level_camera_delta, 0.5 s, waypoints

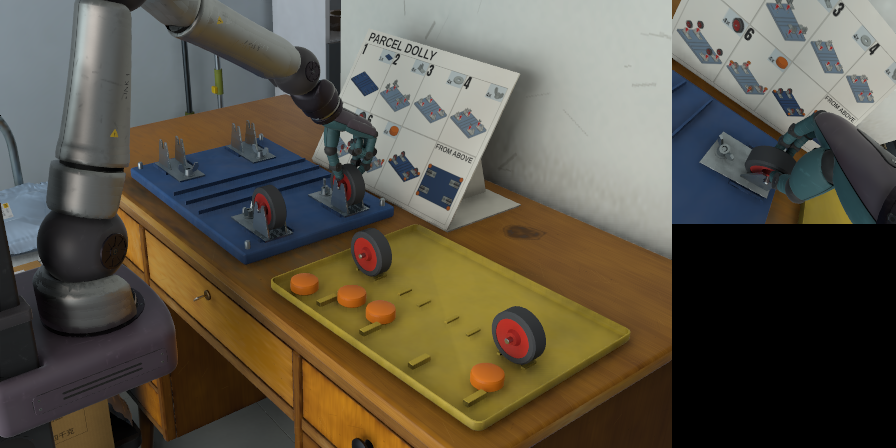R 23 564 1360, 1 100 1, 81 -2 59, 20, tips 15 28 124, 23 63 126, 5 63 125, -10 43 56, -22 42 51. Base. Camera 661, 0 44 90, 100 0 0

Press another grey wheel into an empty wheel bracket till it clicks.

R500496500499500501485t502526491i499486495m500490496r500500500l501499501 B500500500
